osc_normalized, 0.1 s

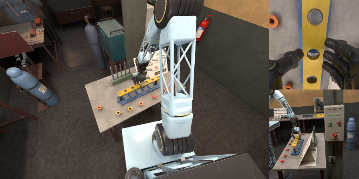R 604 15 144, 1 2 -100, 96 29 1, 42, tips 0 -35 176, 30 30 178, 0 30 178, -30 30 178. Camera 11 189 929, 57 -12 -82, -20 -98 0

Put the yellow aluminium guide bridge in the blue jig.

[-0.001, 0.002, -0.012, 0.000, 0.000, 0.000, 0.64, 0.000, 0.000, 0.000, 0.000, 0.000, 0.000, 0.000, 0.000, 0.000, 0.000, 0.000, 0.000]
